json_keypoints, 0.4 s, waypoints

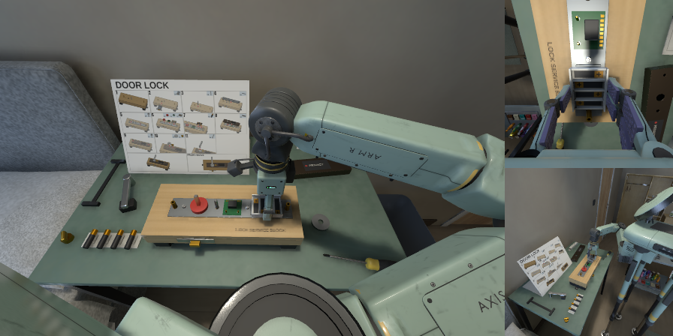R 488 95 114, 0 0 -100, 94 35 0, 56. Base. Head 22 48. Camera 229 29 536, 62 25 -74, 37 -93 0
{"arm": {"points": [487.8, 94.8, 233.7, 452.4, 81.9, 113.6, 523.5, 108.2, 113.8]}, "base": [0.0, 0.0, 0.000], "head": [0.383, 0.839]}

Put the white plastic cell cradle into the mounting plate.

{"arm": {"points": [487.6, 94.7, 230.4, 456.6, 83.5, 110.3, 519.2, 106.7, 110.5]}, "base": [-0.1, -0.1, 0.000], "head": [0.380, 0.838]}
